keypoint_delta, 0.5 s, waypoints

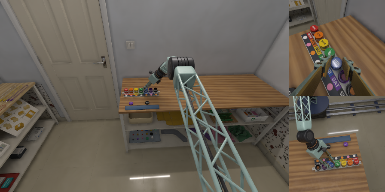R 19 800 1155, -46 82 34, 59 0 81, 42. Camera 870, 0 62 78, 100 0 0

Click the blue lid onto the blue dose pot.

R500513500506501507494501491
